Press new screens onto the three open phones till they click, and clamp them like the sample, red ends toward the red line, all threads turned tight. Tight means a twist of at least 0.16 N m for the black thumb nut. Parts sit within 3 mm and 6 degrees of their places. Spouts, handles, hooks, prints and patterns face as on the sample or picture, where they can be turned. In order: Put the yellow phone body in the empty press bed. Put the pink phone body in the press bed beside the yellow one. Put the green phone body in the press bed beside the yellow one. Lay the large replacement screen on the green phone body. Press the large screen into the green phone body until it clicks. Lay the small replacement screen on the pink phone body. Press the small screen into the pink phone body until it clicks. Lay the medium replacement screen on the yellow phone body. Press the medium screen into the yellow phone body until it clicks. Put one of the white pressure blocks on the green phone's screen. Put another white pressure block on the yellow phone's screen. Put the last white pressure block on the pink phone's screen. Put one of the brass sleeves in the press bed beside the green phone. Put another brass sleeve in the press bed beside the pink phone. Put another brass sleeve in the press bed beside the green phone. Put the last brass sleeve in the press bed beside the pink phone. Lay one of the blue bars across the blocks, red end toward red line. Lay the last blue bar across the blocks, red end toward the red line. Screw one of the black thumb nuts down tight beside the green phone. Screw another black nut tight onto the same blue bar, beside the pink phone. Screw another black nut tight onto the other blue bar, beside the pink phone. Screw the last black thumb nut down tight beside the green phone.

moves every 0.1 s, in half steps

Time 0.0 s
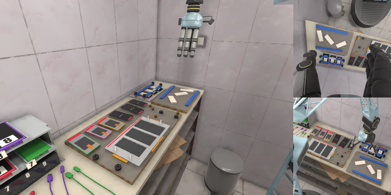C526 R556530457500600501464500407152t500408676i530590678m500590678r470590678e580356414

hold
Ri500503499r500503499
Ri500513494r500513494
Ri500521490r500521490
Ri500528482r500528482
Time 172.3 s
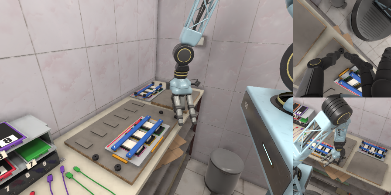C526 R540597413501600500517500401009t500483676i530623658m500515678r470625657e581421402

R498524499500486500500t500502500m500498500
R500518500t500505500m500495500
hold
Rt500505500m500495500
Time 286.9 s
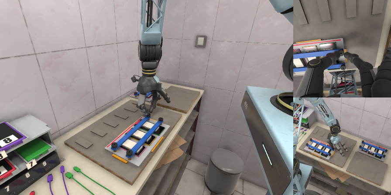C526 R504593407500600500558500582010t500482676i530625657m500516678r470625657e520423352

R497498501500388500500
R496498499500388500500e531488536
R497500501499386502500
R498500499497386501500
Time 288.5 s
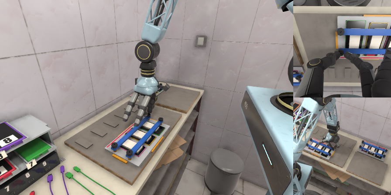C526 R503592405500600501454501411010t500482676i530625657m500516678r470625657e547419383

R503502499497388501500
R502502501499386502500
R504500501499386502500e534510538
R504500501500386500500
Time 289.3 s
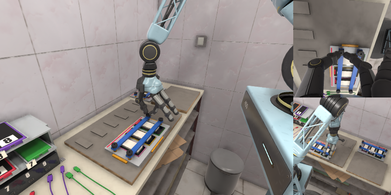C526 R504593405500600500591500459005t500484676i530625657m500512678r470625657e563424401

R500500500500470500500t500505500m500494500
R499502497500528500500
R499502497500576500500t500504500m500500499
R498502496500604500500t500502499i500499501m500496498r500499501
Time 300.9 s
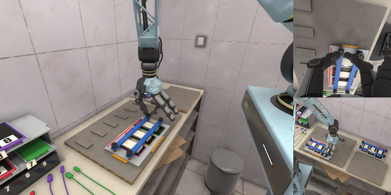C526 R504593405500600500593500464011t500482676i530624657m500516678r470625657e507432335

R498498506499404502500e530476538
R498498503500400500500t500498501
R499498504500398500500t500502500
R498498503500396500500
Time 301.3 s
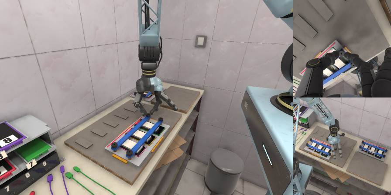C526 R504593406500600500594500533014t500479677i530624657m500516678r470625657e513427343

R499498502499392502500t500503499
R498498503499390502500t500502499
R498498503499390502500
R497500501500390500500
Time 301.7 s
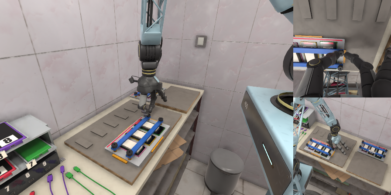C526 R503593407500600500543500590012t500481676i530624657m500516678r470625657e521423353

R497500501500390500500
R497498501499390502500
R497498501497390501500
R497500498500390500500
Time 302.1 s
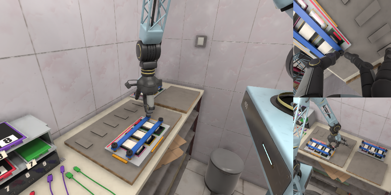C526 R503593407500600500466500594011t500482676i530624657m500516678r470625657e528420362

R497500498500390500500
R498498496499390502500
R499498497497390501500
R499500497499390502500e525496530
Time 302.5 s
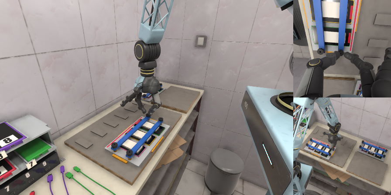C526 R502593406500600500409500541011t500482676i530624657m500516678r470625657e535419369

R499500497500392500500
R501500496500392500500
R501500496498390499500
R502500497497390501500
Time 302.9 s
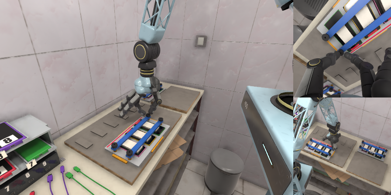C526 R502593406500600500403501474011t500482676i530624657m500516678r470625657e539419375

R501500498499390502500
R504500498499390502500
R504502498500390500500
R503502499500390500500
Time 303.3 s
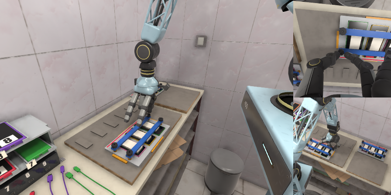C526 R503593405500600500451500413011t500482676i530624657m500516678r470625657e546419383

R503502499499390502500
R503500499499390502500
R504500501500390500500
R502500501500390500500t500501500m500498500
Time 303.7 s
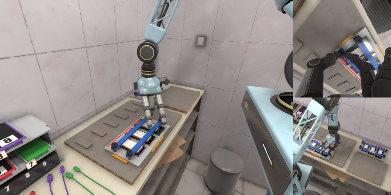C526 R503593405500600501538501408011t500482676i530624657m500516678r470625657e554421391

R502502501498390499500t500505500m500495500
R503502502497396501500m500495500
R501500503499432502500t500505500m500494500
R500500500499480502500t500505500m500494500
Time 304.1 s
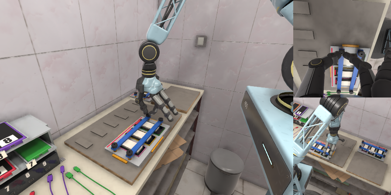C526 R504593405500600500588500453003t500486676i530624657m500512678r470625657e562424400

R499500497500538500500t500505500
R499500497500584500500t500501499m500496498
R497502498503610499500t500508496i500496504m500484492r500496504
R494502498501616498500t500516491i500493506m500472484r500493506
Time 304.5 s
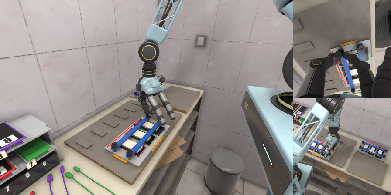C526 R504593405500600500557500418000t500488676i530624657m500510678r470624657e557422395

R496500499500616500500t500521489m500466480r500493506
R496500499500618500500i500492506r500492506
R494500501501618498500i500492506r500492506
R494500501501616498500i500492506m500467480r500492506
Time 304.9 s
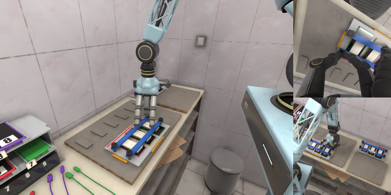C526 R503593405501600500477500403000t500488676i530615665m500509678r470615665e549420386

R496500502502616501500i500492505r500492505e459494454
R496500502502616501500i500492505r500492505
R496500502501614498500i500492505r500492505
R498500503501614498500i500492505r500492505
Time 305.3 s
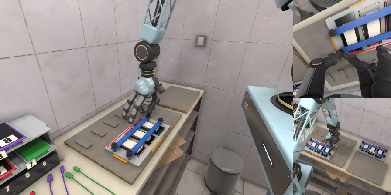C526 R502593406501600500413500451000t500487676i530606671m500509678r470606671e541419378

R499500502500616500500i500493504r500492504
R499500502502616501500
R499500502501616498500
R499500502501616498500i500498501r500496502
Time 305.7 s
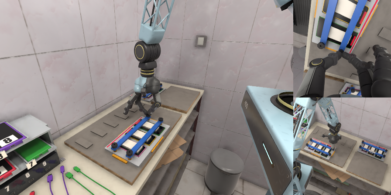C526 R502593406501600499405501532000t500487676i530599675m500509678r470598675e535419370

R500500500502616501500
R500500500502614501500
R500502500501614498500
R500502500501616498500
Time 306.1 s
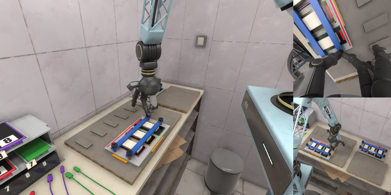C526 R503593407500600499450501586000t500487676i530598675m500509678r470595676e528420363

R500500500502616501500e461512451
R500502500502616501500
R498500499500604500500
R498500499501588498500
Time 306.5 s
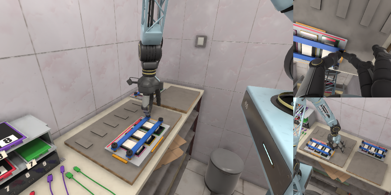C526 R504593407499600499536501593000t500487676i530598675m500509678r470595677e521423354

R500502500501572498500
R502502497500558500500
R502502497500536500500
R502502497500516500500
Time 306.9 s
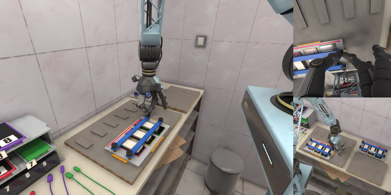C526 R504593407499600500571501571000t500487676i530598675m500509678r470595677e517425349

hold
hold
R501502498498518499500
R502500497498540499500
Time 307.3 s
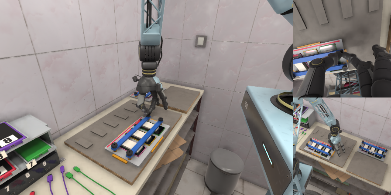C526 R504593407499600500575500566000t500487676i530598675m500509678r470595677e516425348

R504500498499560497500
R504500498501570498500
R504500498500566500500
R504500498500554500500
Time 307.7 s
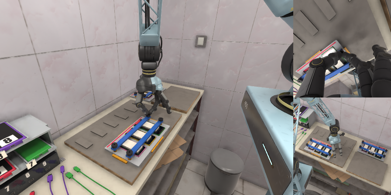C526 R504593407500600500596500528000t500488676i530598675m500509678r470595677e512428343

R503500499498532499500
hold
hold
R500500500500500500500
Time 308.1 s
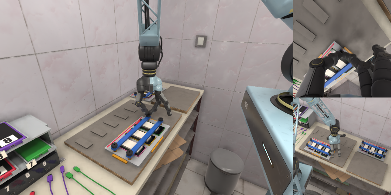C526 R504593407500600500599500514000t500487676i530598675m500510678r470595677e511429342

hold
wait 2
R501500498500500500500
Rt500517491i500504497m500473484r500506497
R502500497500500500500t500506496i500514491m500489493r500517491
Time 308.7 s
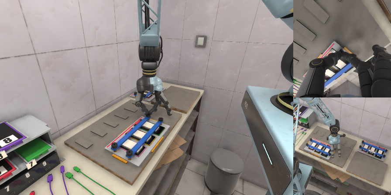C526 R504593407500600500599500515000t500487676i530599674m500510678r470597676e511429342

Rt500496500i500520487m500504499r500523486
Rt500494500m500507500
R501498498t500494501i500514490m500508501r500513490
Ri500510492m500506501r500510492
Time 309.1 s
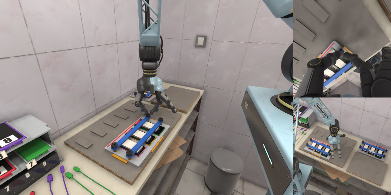C526 R505593406500600500599500515010t500482676i530620661m500515678r470619662e511428342

Rt500499500m500502500
R500496500t500498500m500501500
R500476500t500495500m500504500r500501499
R500452500t500492500m500508500
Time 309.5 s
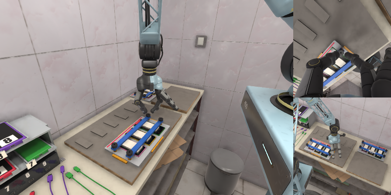C526 R504590406500600500599500515016t500479676i530624657m500518678r470624658e512427341

R500426493t500489500m500511500
R501410481t500489500m500511500r500502498
R505408462
R508414447
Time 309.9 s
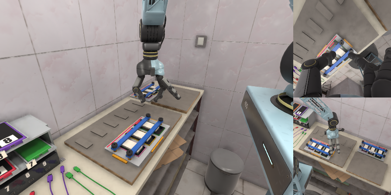C526 R505572401499600500599501515038t500468676i530625657m500530678r470623659e523417330

R507428437
R507436434
R507444434e588452461
R508444435e607446487
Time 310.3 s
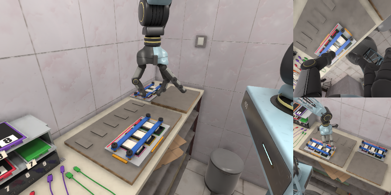C526 R506559388499600500599501515040t500467676i530625657m500531678r470623659e540407318

R509448441e611450504
R505454450e596462509
R503468461e570476505
R502482480e535490502
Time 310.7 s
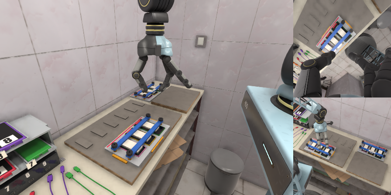C526 R508551378499600500599501515040t500467676i530625657m500531678r470623659e560398319

Re509498501
hold
hold
hold
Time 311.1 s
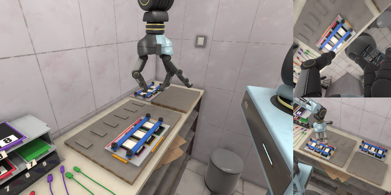C526 R508551378500600500599500515040t500467676i530625657m500531678r470623659e561398319

hold
hold
hold
hold
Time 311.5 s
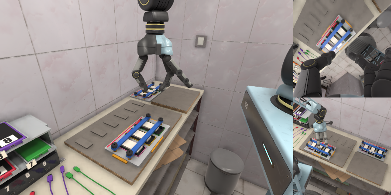C526 R508551378500600500599500515040t500467676i530625657m500531678r470623659e561398319

hold
hold
hold
hold
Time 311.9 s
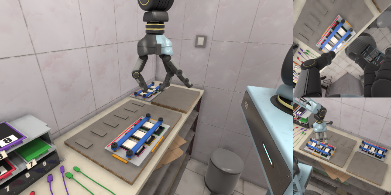C526 R508551378500600500599500515040t500467676i530625657m500531678r470623659e561398319

done
